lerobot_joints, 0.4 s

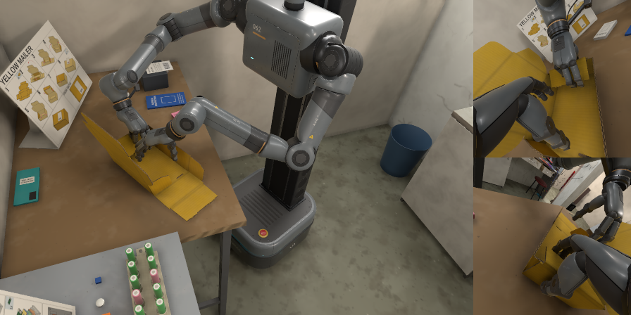R joints 28 60 -36 100 96 -68 -70, 521 -225 838, 9 1 -100, -9 100 0, 50, tips 16 16 123, 27 86 124, 6 79 124, -13 42 59. L joints 27 13 -43 105 23 -71 8, 531 -77 896, 7 -4 -100, -65 76 -8, 90, tips 17 6 123, 28 -100 124, 6 -100 125, -17 -100 121. Torso joints 672. Base. Camera 908 673 1743, -48 -49 -72, -75 66 5
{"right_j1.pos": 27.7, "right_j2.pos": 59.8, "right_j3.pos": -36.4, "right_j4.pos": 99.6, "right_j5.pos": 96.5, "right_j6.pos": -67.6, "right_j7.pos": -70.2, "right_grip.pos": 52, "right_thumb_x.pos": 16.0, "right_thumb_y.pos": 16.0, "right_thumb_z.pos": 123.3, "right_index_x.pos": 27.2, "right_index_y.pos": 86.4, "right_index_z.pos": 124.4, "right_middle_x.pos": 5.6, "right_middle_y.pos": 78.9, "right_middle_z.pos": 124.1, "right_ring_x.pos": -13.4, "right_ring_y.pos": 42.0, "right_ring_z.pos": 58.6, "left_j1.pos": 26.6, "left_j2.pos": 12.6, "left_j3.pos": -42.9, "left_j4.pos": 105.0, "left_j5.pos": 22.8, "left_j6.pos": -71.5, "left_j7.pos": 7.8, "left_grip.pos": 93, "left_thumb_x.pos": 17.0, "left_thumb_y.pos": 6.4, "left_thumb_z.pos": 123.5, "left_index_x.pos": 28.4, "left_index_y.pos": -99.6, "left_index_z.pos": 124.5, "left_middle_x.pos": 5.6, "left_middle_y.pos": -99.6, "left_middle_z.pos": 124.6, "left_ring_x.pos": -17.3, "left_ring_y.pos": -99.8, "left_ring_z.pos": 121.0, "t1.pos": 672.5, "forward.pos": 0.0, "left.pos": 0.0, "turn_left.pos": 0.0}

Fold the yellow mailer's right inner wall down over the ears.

{"right_j1.pos": 27.3, "right_j2.pos": 59.7, "right_j3.pos": -36.3, "right_j4.pos": 99.6, "right_j5.pos": 96.6, "right_j6.pos": -67.2, "right_j7.pos": -70.6, "right_grip.pos": 35, "right_thumb_x.pos": 20.1, "right_thumb_y.pos": 44.8, "right_thumb_z.pos": 116.2, "right_index_x.pos": 26.2, "right_index_y.pos": 70.8, "right_index_z.pos": 123.4, "right_middle_x.pos": 5.6, "right_middle_y.pos": 71.3, "right_middle_z.pos": 122.1, "right_ring_x.pos": -13.4, "right_ring_y.pos": 42.4, "right_ring_z.pos": 58.2, "left_j1.pos": 23.7, "left_j2.pos": 12.9, "left_j3.pos": -48.4, "left_j4.pos": 110.3, "left_j5.pos": 1.7, "left_j6.pos": -78.4, "left_j7.pos": 34.7, "left_grip.pos": 93, "left_thumb_x.pos": 17.1, "left_thumb_y.pos": 6.9, "left_thumb_z.pos": 123.6, "left_index_x.pos": 28.0, "left_index_y.pos": -99.8, "left_index_z.pos": 124.4, "left_middle_x.pos": 5.6, "left_middle_y.pos": -99.7, "left_middle_z.pos": 124.5, "left_ring_x.pos": -17.0, "left_ring_y.pos": -100.0, "left_ring_z.pos": 120.9, "t1.pos": 671.7, "forward.pos": 0.0, "left.pos": 0.0, "turn_left.pos": 0.0}
